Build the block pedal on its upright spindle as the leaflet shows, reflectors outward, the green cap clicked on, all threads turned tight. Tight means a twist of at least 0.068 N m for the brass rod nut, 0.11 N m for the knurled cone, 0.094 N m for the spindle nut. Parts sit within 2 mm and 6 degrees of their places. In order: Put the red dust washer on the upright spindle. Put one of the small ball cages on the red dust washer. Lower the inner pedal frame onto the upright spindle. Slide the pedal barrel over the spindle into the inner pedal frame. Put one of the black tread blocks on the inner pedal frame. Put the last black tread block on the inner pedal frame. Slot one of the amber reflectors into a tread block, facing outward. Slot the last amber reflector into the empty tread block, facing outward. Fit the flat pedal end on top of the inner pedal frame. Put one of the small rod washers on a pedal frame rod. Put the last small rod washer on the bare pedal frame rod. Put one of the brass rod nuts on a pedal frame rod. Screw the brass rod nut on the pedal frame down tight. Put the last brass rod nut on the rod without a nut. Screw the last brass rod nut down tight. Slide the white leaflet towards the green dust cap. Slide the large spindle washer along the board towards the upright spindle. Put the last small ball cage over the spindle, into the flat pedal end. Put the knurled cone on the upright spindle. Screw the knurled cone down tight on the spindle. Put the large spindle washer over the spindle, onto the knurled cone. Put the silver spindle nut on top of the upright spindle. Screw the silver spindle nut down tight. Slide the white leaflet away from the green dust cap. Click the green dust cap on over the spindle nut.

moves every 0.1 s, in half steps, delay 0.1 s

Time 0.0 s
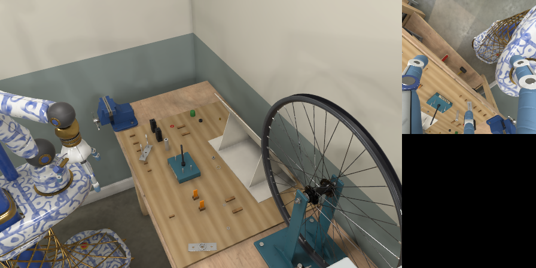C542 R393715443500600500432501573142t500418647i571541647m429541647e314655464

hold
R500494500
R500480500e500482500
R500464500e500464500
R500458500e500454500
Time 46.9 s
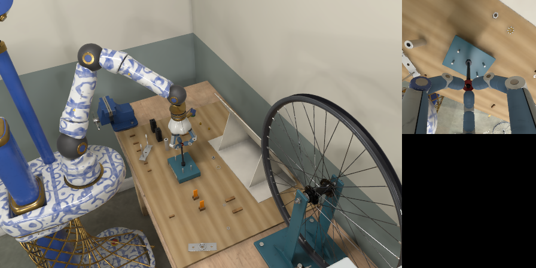C542 R467749513500600500544500410015t500483632i514506632m488507632e394652523

R498496499
R499500497
hold
R500504500
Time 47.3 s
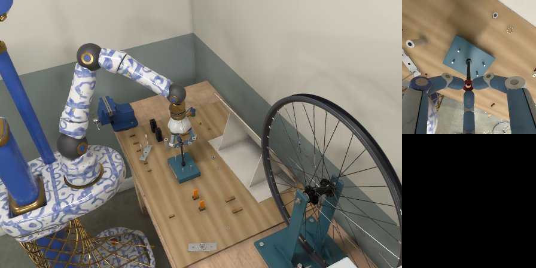C542 R467749513500600500544500410015t500483632i514506632m488507632e394652523

Rt500503498m502498499
R500504500
R500504500
R500504500
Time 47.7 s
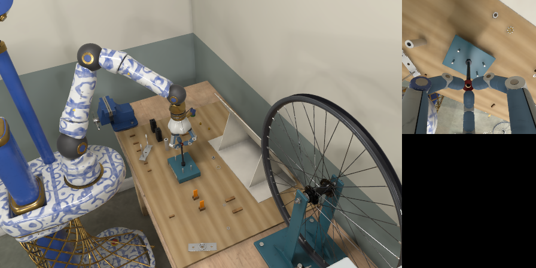C542 R467749513500600500544500410015t500483632i514506632m488507632e394652523

R500504500
R500506500
R500510500
R500498500
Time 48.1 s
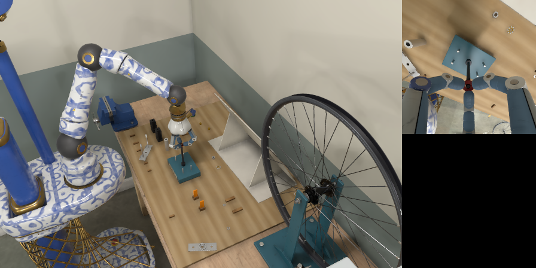C542 R467750513500600500544500410015t500483632i513506632m488507631e395652524

hold
hold
R500500500
hold
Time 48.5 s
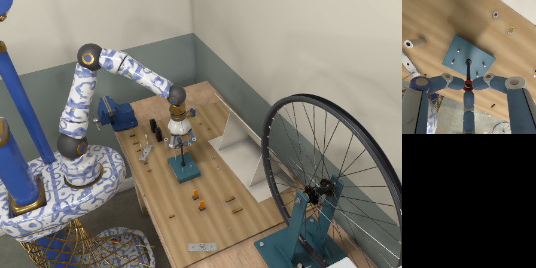C542 R467750513500600500544500410015t500483632i513507632m487507632e394652523

hold
R500498500
R500494500
R500492500
hold
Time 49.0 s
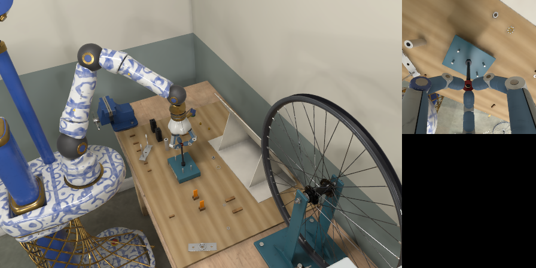C542 R467750513500600500544500410015t500483632i513507632m487507632e394652523

R498500499
hold
R500502500m502497498
R500504500
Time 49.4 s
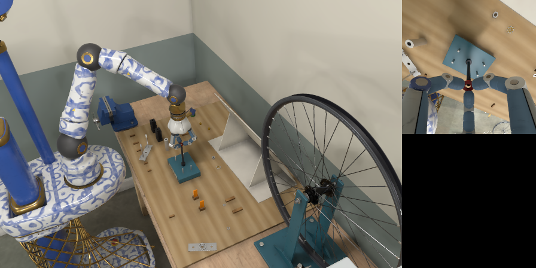C542 R467749512500600500544500410015t500483632i513507632m487507632e394652523

R500504500
R500504500
R501504498
R500504500
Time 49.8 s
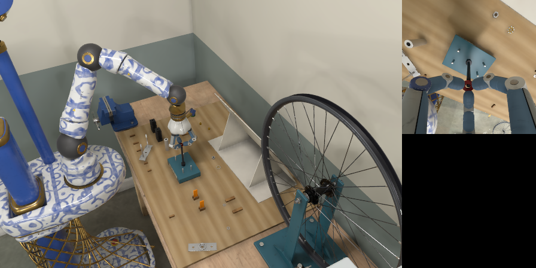C542 R467750513500600500544500410015t500483632i513507632m487507632e395652523

R500506500
R500506500
R500506500
hold
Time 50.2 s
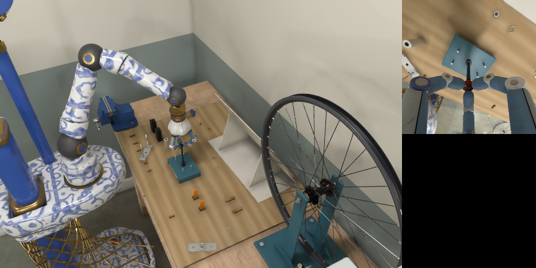C542 R467751513500600500544500410015t500483632i513507632m487507632e395653524

hold
hold
R500514500
R500532500
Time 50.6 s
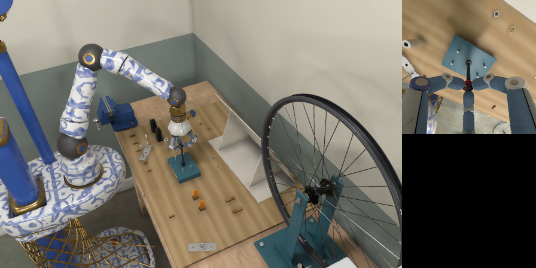C542 R467752513500600500544500410015t500483632i513507632m487507632e395653524

R500546500
R499552497
R498554499
R498550499
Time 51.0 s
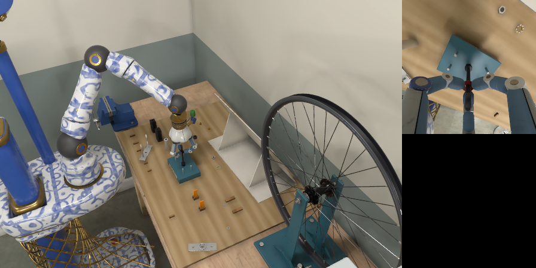C542 R467762512499600500544500410015t500483632i513506632m487507632e399655526

R500538500
R500528500
R498514499t500504498m502497499
hold
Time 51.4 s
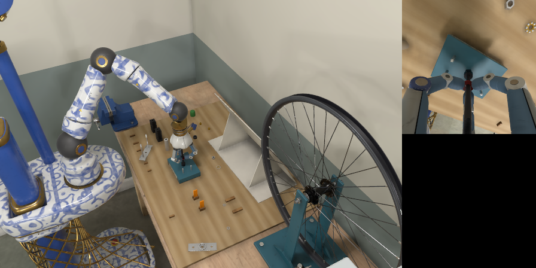C542 R467770512500600500544500410015t500483632i513506632m487507632e403659528

hold
Rt500503498i497498498m502498499
Rt500501499i499499499m501499499
Rt500499500i501500500m499500500
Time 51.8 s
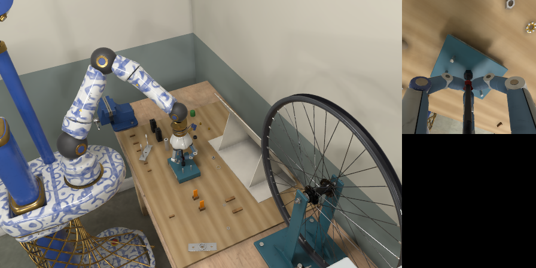C542 R467770512500600500544500410015t500483632i513506632m487507632e403659528

Rt500498500i501501500m498501500
R500500500t500497500i502501500m497501500
Rt500497500i502502500m497502500
Rt500494500i506504500m494504500
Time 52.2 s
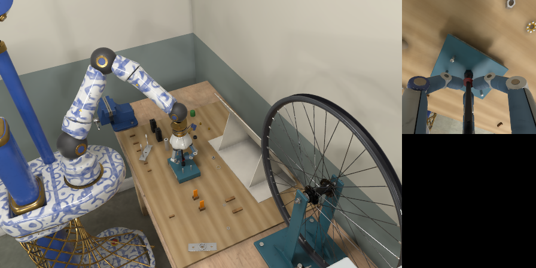C542 R467770512500600500544500410019t500481632i515507632m485508632e403659528

Rt500496500
Rt500497500i505503500
hold
Rm499501500
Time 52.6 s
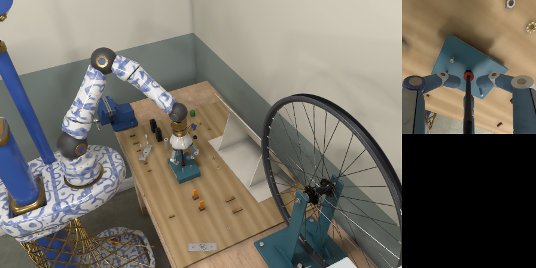C542 R467770512500600500544500410030t500476632i520511632m480511632e403659528

Ri500501500
R500496500
R500478500
R507462499500504500500i500500501
R538464502498510499500
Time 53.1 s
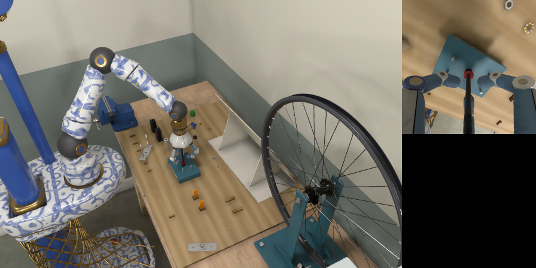C542 R467765512500600500543500410032t500476632i521512632m479512632e402657527

R570482505500518500500
R594512506500522500500
R599534505500524500500e581574522
R602544504501524498500e582582516
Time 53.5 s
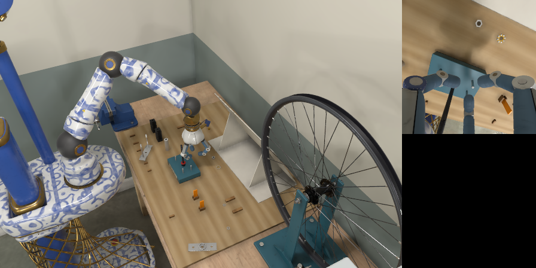C542 R485766513499600499529500404032t500476632i521512633m479512632e414668531

R598546506501524498500
R588546505501520498500
R573544502500518496500
R546538502500512496500
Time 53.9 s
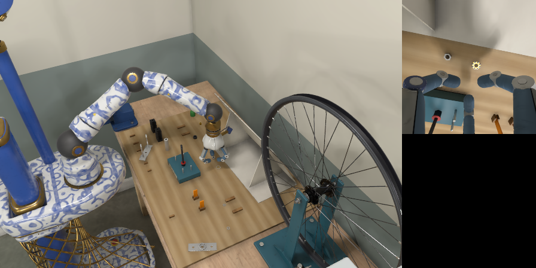C542 R501775515498600499516499401032t500476632i521512633m479512632e426681531

R522530500502506496500
R509518500
R503506499501502498500
hold
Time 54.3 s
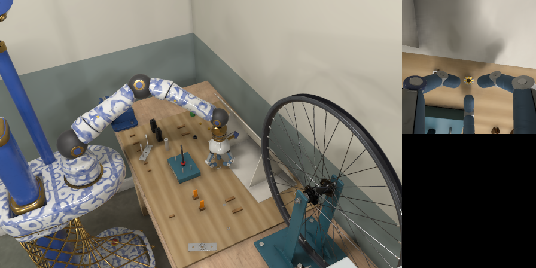C542 R506780515500600500511500401032t500476632i521512633m479512632e431688529

hold
R500500500
R498504499
R496508498
R496510498
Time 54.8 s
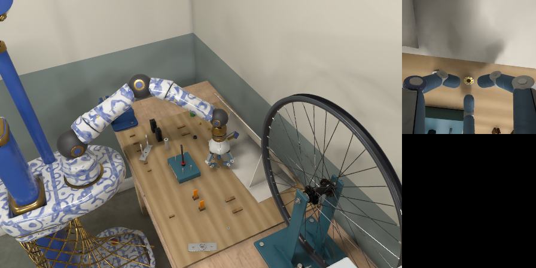C542 R506780515500600500511500401032t500476632i521512633m479512632e431688529

R496512498
R496512498500498500500
R496512498
R498510499
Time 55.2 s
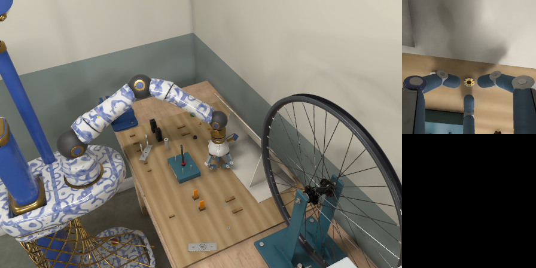C542 R505783514500600500512500401032t500476632i521512633m479512632e432689530

R498510499
R500510500
R500512500
R500512500
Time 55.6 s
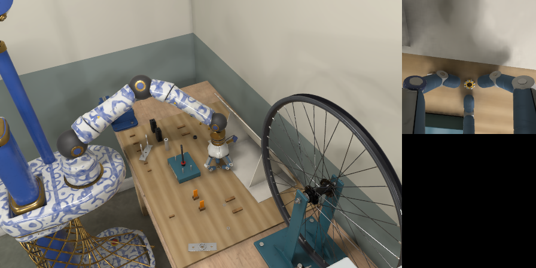C542 R505785514500600500512500401032t500476632i521512633m479512632e432689530

R500512500
R500508500
R500498500
Rt500500501m500500501
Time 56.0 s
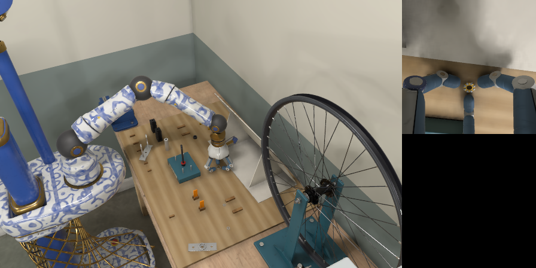C542 R505787514500600500512500401031t500476632i520512632m479512632e432690530

hold
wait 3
Rt500505500i495497500m505498500
R500502500
Rt500505500m505497500
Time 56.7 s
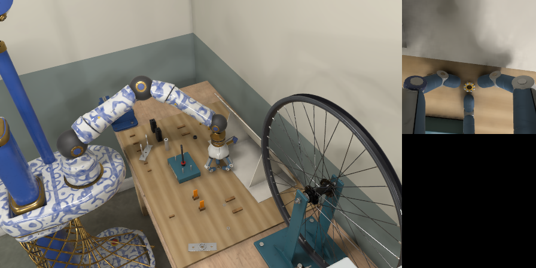C542 R505786514500600500512500401030t500477633i520511633m480511633e432690530

Rt500504500i495497500m504497500
R498502499i495498500m504497500
Rt500503500i495498500m504497500
Rt500499500i499500500m501500500
